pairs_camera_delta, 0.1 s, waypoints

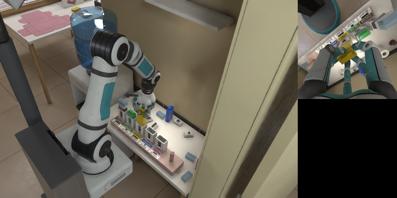R -36 65 1360, -18 71 68, 69 -40 60, 22, tips 0 -19 146, 30 -11 146, 11 15 146, -11 15 146, -30 -10 146. Base. Camera 1185, 3 -74 -68

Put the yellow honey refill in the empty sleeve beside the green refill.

position x=-1 y=+31 z=+28 rotation rx=+0.1 ry=+0.1 rz=+0.0 grip=-15 thumb thumb_x=+0 thumb_y=+14 thumb_z=-7 index index_x=-18 index_y=+4 index_z=-7 middle middle_x=-2 middle_y=-15 middle_z=-7 ring ring_x=+0 ring_y=-14 ring_z=-6 little little_x=+19 little_y=+5 little_z=-8 | base forward=+0 left=+0 turn_left=+0.0
